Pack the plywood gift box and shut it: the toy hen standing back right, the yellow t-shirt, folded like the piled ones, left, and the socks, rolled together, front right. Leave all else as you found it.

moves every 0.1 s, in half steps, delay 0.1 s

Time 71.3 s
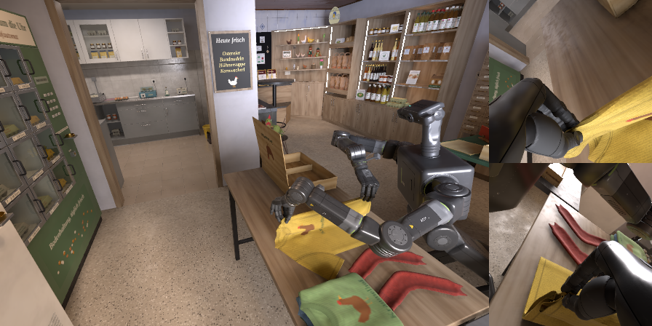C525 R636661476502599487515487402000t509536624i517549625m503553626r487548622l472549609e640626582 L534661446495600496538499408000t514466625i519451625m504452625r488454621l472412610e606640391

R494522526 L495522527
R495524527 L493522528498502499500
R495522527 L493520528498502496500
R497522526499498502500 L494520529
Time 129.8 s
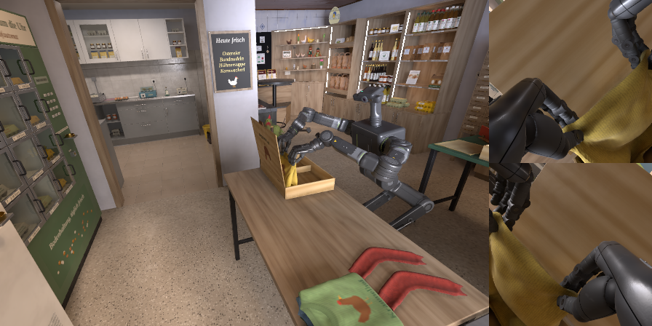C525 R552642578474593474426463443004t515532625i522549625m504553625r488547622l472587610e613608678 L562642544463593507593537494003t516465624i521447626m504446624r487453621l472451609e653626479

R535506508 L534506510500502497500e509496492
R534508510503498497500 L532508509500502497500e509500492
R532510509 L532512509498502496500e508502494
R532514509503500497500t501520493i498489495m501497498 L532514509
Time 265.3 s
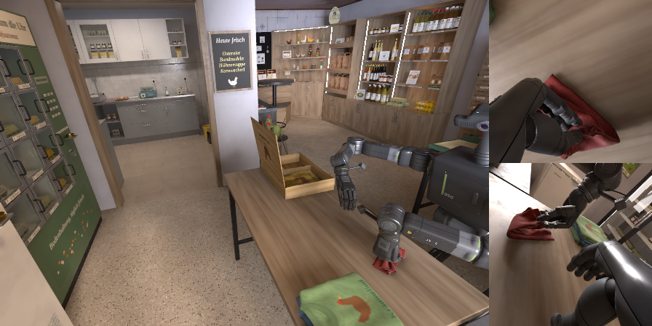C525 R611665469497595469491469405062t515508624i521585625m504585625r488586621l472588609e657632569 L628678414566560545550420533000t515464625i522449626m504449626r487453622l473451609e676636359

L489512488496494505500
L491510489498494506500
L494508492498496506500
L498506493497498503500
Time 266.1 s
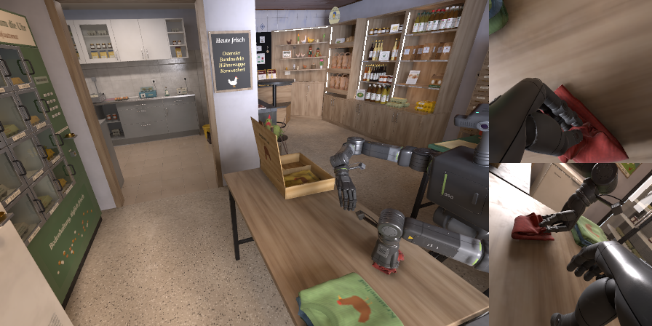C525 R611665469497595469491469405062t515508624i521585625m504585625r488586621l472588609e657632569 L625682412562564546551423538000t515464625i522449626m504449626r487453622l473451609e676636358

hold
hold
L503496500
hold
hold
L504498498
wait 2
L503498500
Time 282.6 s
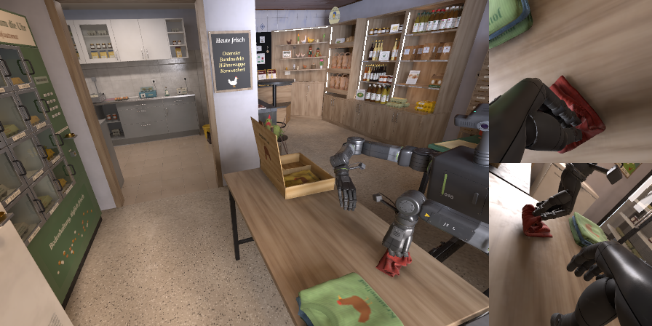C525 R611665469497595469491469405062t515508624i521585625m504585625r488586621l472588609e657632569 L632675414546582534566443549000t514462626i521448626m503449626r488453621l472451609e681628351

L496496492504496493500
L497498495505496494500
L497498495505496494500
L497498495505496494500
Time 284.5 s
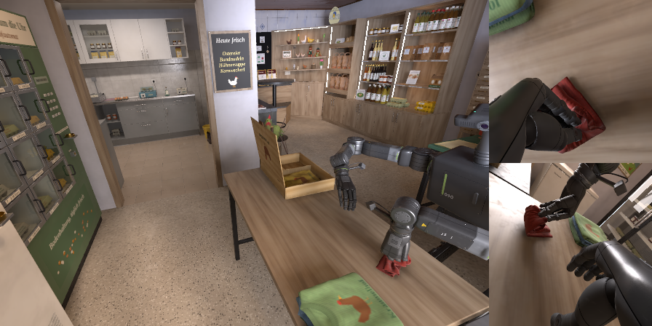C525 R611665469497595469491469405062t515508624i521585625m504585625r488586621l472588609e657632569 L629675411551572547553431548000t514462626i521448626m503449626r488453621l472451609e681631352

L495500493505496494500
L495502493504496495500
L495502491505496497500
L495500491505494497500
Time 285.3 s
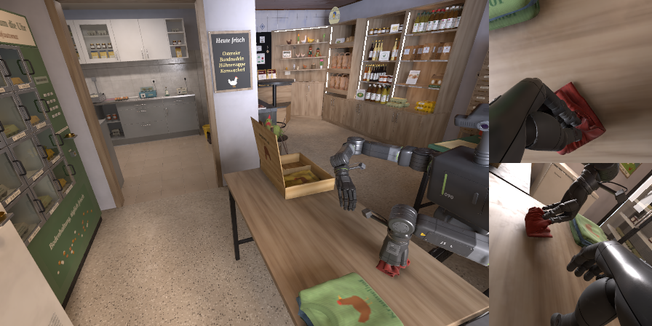C525 R611665469497595469491469405062t515508624i521585625m504585625r488586621l472588609e657632569 L626676408553565554545424547000t514462626i521448626m503449626r488453621l472451609e680633353

L492506491505494497500
L491506489505494497500
L491506489503494497500
L491508489503494497500
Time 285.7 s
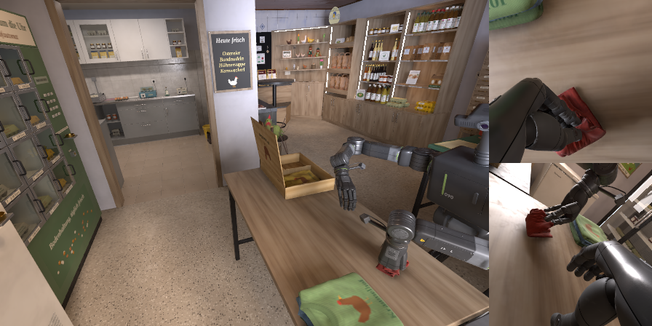C525 R611665469497595469491469405062t515508624i521585625m504585625r488586621l472588609e657632569 L623677407552562559541422546000t514462626i521448626m503449626r488453621l472451609e680634353

L489508488501492498500e495498506
L487510487500492500500
L489506488500494500500
L494508492500496500500
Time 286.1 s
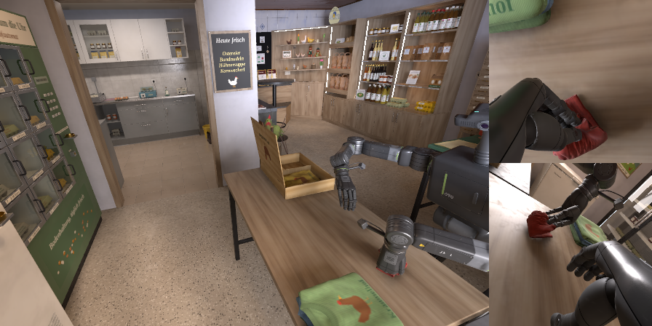C525 R611665469497595469491469405062t515508624i521585625m504585625r488586621l472588609e657632569 L621679405550561561538421548000t514462626i521448626m503449626r488453621l472451609e679634354

L497502495
hold
hold
hold
hold
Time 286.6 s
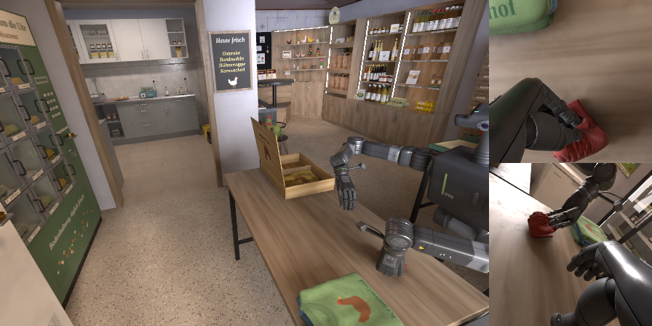C525 R611665469497595469491469405062t515508624i521585625m504585625r488586621l472588609e657632569 L620680404549561562538421548000t514462626i521448626m503449626r488453621l472451609e679635354

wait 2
L503498500495500506500
L503496500488500511500t502487496i500504499m501499499r499494501l499495501
L504496501483502514500t501505499i501489501m500486500r499486501l498486502
L506496499480504517500t501518499i500478500m500480501r499475502l500475500
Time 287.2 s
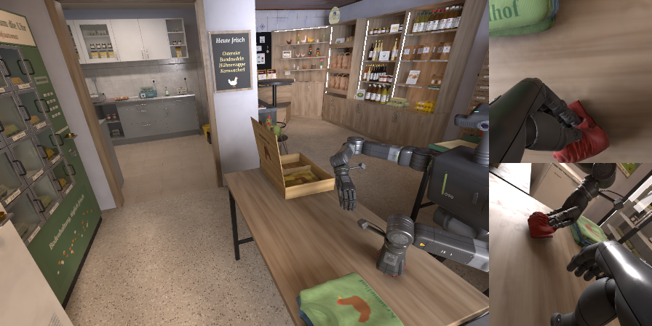C525 R611665469497595469491469405062t515508624i521585625m504585625r488586621l472588609e657632569 L620680404545568557543427553001t514462625i521447626m504445626r487447622l471445610e680633353

L506496499478504520500t501522499i500477500m500478500r500477500
L504494501476504522500i500483498m500487499r501485499
L504496501475504521500t500507499i500492498r501493498l501493499
L504498501475504521500i500498499r501497499
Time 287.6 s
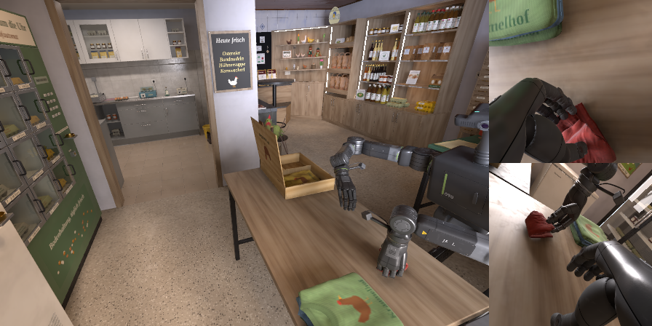C525 R611665469497595469491469405062t515508624i521585625m504585625r488586621l472588609e657632569 L620680404536582543554443563044t515483624i521424626m504424625r487424622l472424610e681630352

L504496501478502520500
L506498502478502520500
L506498502478504520500e499480502
L504498501476504522500
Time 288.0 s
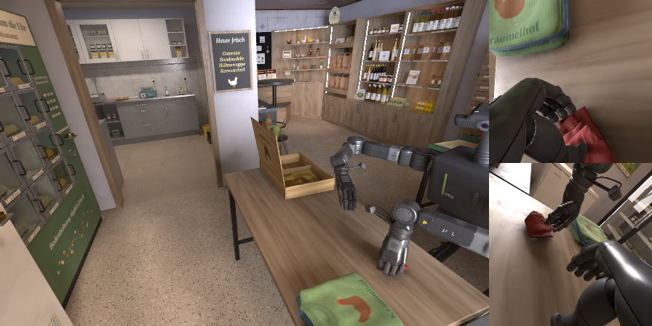C525 R611665469497595469491469405062t515508624i521585625m504585625r488586621l472588609e657632569 L620680404525593529562462569044t515483624i521424625m504424625r488423621l472422609e681627351

L504498501476504522500
L504496501478504520500
L504498501482504516500
L503498500487504513500
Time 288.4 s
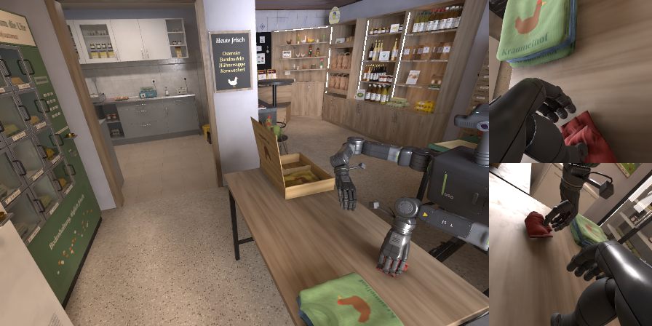C525 R611665469497595469491469405062t515508624i521585625m504585625r488586621l472588609e657632569 L620680403512598513568482572044t515483624i521424625m504424625r488423621l472422609e681624352

hold
L503498497497500503500
L503498497
hold
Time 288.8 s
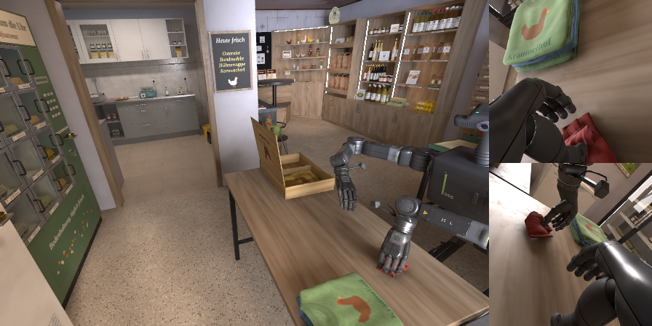C525 R611665469497595469491469405062t515508624i521585625m504585625r488586621l472588609e657632569 L620681403509599510569487572044t515483624i521424625m504424625r488423621l472422609e680624352

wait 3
L503490500t500505500i500495500m500494500r500495500l501495500
L503482500499502502500t500508500i500492500m500492500r500492500l500492500
L504474501497504503500l500493500
L507472501495504503500
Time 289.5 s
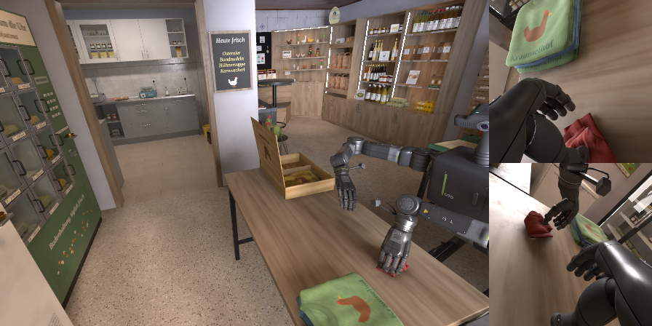C525 R611665469497595469491469405062t515508624i521585625m504585625r488586621l472588609e657632569 L620678403508599509570488571057t515489624i521417626m504417625r488416621l472414609e681623352

L509472502495504503500l500499500
L512474505495506506500
L513476506495506506500
L518476507495506506500
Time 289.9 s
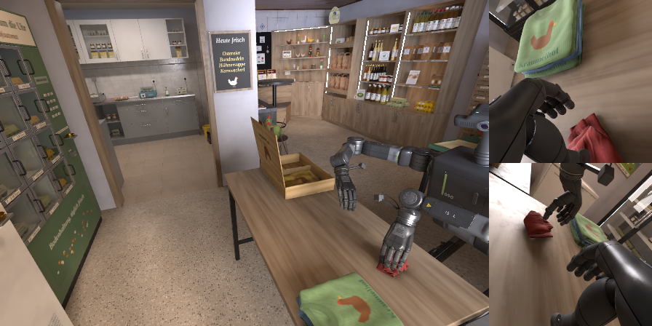C525 R611665469497595469491469405062t515508624i521585625m504585625r488586621l472588609e657632569 L622673404505600505572493569060t515491624i521416625m504416625r488415621l472413609e681620352

L521478510495506506500
L522480511495506506500
L519486508495504506500e502482504
L516490506496502505500e502488501
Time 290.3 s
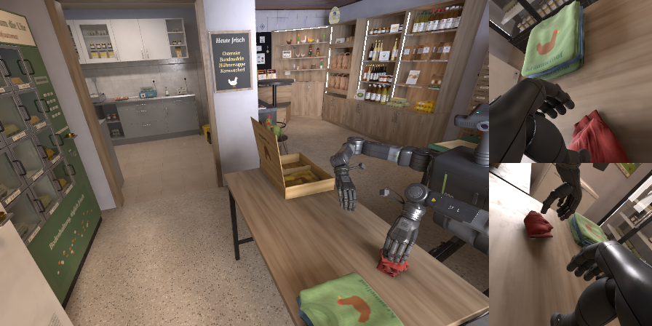C525 R611665469497595469491469405062t515508624i521585625m504585625r488586621l472588609e657632569 L625670406501600501575499566060t515491624i521416625m504416625r488415621l472413609e682617352

L510494503e499494504
hold
hold
hold
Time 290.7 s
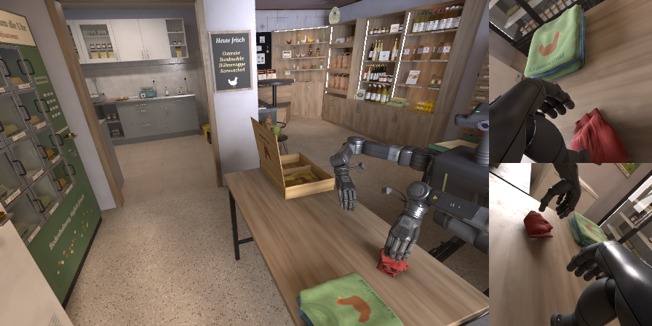C525 R611665469497595469491469405062t515508624i521585625m504585625r488586621l472588609e657631569 L626669407500600500575500566060t515491624i521416625m504416625r488415621l472413609e682616353

hold
L504500501499500502500t500505500i500495500m500494500r500495500l500495499
L507504504t500511500i500489500m500489500r500489500l500491497
L509510505497498503500l500492497
L509512505496496505500l500495498
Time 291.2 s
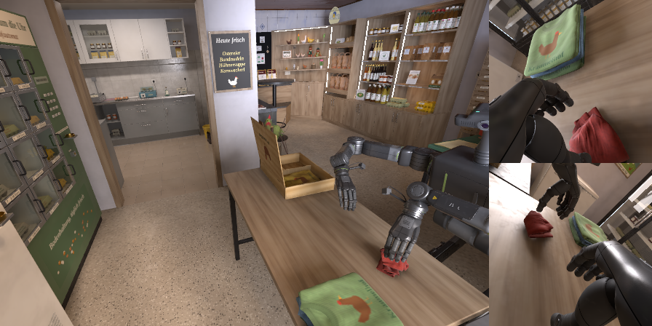C525 R611665469497595469491469405062t515508624i521585625m504585625r488586621l472588609e657631569 L627670407499600499575501566078t515500624i521407626m503407625r488406621l472406607e681617353

L509514505496496505500
L509516505496496505500
L507516504496496505500
L507518504496496505500
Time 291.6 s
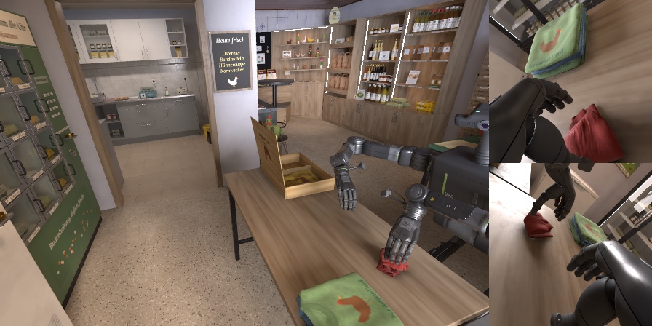C525 R611665469497595469491469405062t515508624i521585625m504585625r488586621l472588609e657631569 L628674408496600496573506568081t515502624i521405626m503405625r488404621l472404606e679618355

L504516501
L504518501497498503500
L503518500
L504520501497500503500
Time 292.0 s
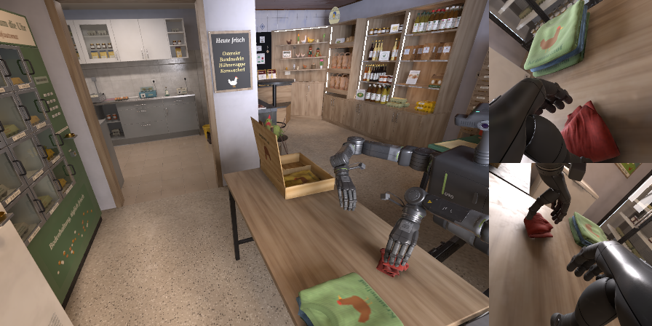C525 R611665469497595469491469405062t515508624i521585625m504585625r488586621l472588609e657631569 L628678409494600494572508569081t515502624i521405626m504405625r488404621l472404606e678621356

L503520500
L503520500497498503500
L503520500
L503520500497498503500e495506506
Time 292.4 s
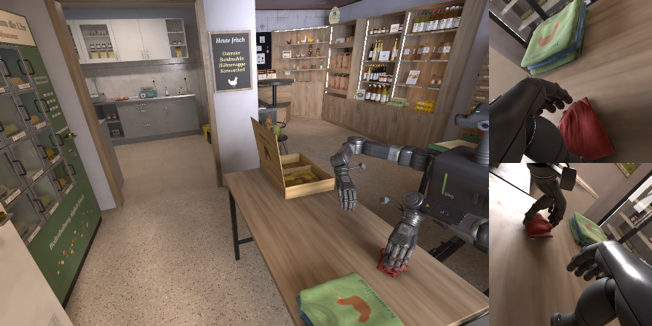C525 R611665469497595469491469405062t515508624i521585625m504585625r488586621l472588609e657631569 L629682409493599492571511570081t515502624i521405626m504405625r488404621l472404606e677623357

L503516500
L503512500
hold
hold
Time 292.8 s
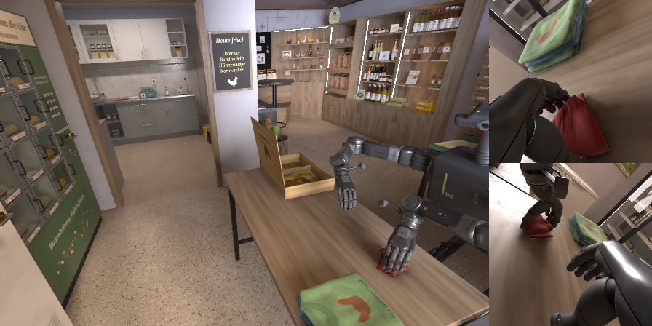C525 R611665469497595469491469405062t515508624i521585625m504585625r488586621l472588609e657631569 L629685409492599492571512570081t515502624i521405626m503405625r488404621l472404606e677624358

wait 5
Lt500493500i500505500m500506500r500506500l501514503
L504498498499500502500t500487500i500511500m500512500r500512500l501520503
Lt500487500i500511500m500512500r500513500l500518502
Lt500488500i500511500m500512500r500513500l500513500
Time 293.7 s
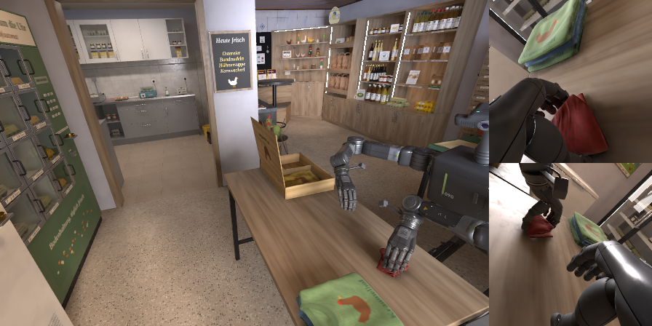C525 R611665469497595469491469405062t515508624i521585625m504585625r488586621l472588609e657631569 L629685409491599491571512570065t515493624i521413626m504414625r488413621l473420609e677624358

L503498500t500489500i500512500m500512500r500512500l500505500
L504498501t500490500i500512500m500512500r500512500l500505500
Lt500490500i500512500m500510500r500507500
Lt500492500i500506500m500505500r500505500
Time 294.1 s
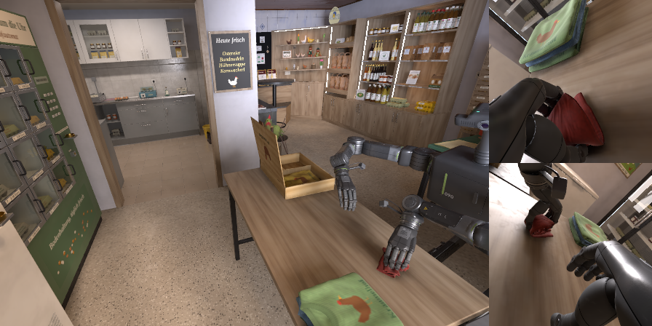C525 R611665469497595469491469405062t515508624i521585625m504585625r488586621l472588609e657631569 L629685409491599491571512570038t515481624i521427626m504428625r488428621l472429609e677624358

L503498500500500503500t500497500i500504500m500503500r500503500
Lt500497500
L504498501t500496499i500505499m500502500r500507500l500506500
Lt501490498i500507498m501503499r500507500l500507500
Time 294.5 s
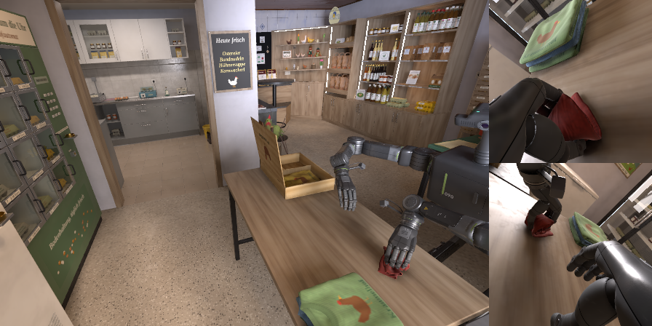C525 R611665469497595469491469405062t515508624i521585625m504585625r488586621l472588609e657631569 L629685409490599491571513570028t515475624i521432626m504432625r488432621l472430609e677624358

Lt501488497i500508498m501504499r500506500
L504498498t501493498i500505499r500504500l500503500
L504498498499498502500t500499500i500502500m500502500l500502500
Lt500502501i500500501r500502500
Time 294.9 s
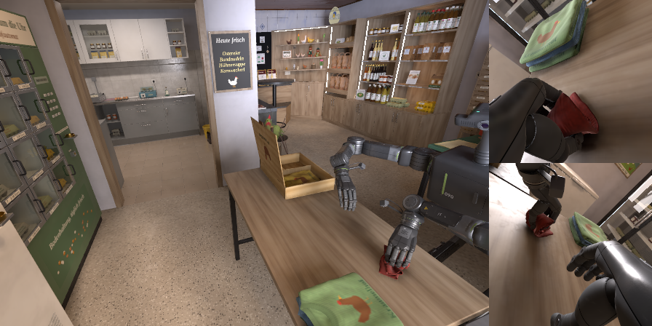C525 R611665469497595469491469405062t515508624i521585625m504585625r488586621l472588609e657631569 L630685410490599491570513570015t516467622i521439624m504436624r488439622l472437609e677624358

L504498501t500502501r500502500l501502500
Lr500502500
Lm500501500r500502500l500502500
L503498500t500501500r500502500
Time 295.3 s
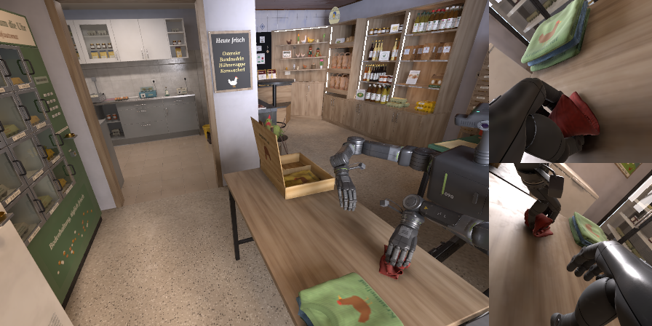C525 R611665469497595469491469405062t515508624i521585625m504585625r488586621l472588609e657631569 L630685410490599490570514570018t515470624i521438625m504436625r488442622l472440609e676624359

hold
Ll500501500
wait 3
Lt500496499i500502499m500501500
Lt500495499i500503499
hold
Lm500501500
hold
hold
Lt500497500m500501500r500501500
hold
hold
Li500502500m500502500l500501500
Lt500497499r500501500
Li500503500
Lt500496499r500502500l500501500
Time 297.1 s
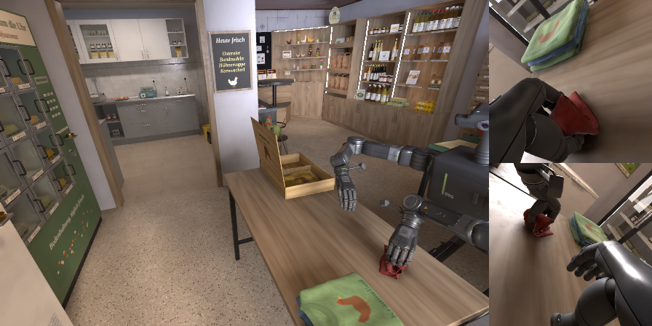C525 R611665469497595469491469405062t515508624i521585625m504585625r488586621l472588609e657631569 L630685410490599490570514570013t515469624i521441625m504439625r488444622l472442609e676624359

hold
Lm500502499
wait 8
L501484498501502498500
L500470497503504497500
L498456496505504494500
L500450497506506492500i500503499
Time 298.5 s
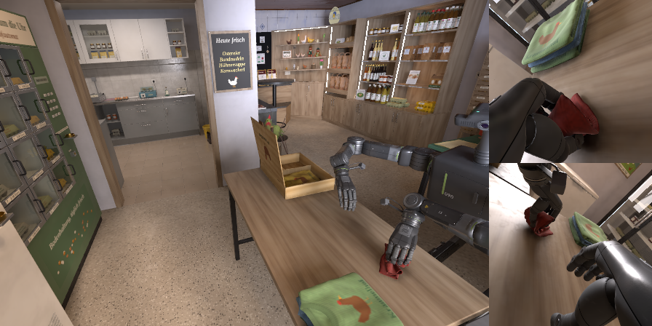C525 R611665469497595469491469405062t515508624i521585625m504585625r488586621l472588609e657631569 L630681410491599491571512569013t515469624i521441625m504440625r488444622l472443609e677622357

L500444500506508492500e513468487
L502442501505512494500l500501500e516466484
L502444504504514495500e513468490
L502446507503516497500
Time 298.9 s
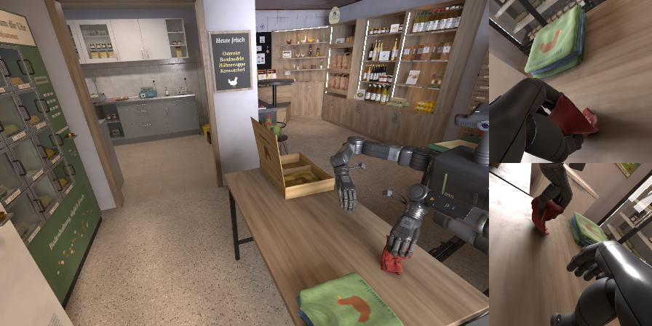C525 R611665469497595469491469405062t515508624i521585625m504585625r488586621l472588609e657632569 L630671410496600496576506565013t515469624i521442625m504440625r488444622l472443609e680616355

L502446510503516497500
L503446513503516497500
L503444515503516497500
L503448518504516495500
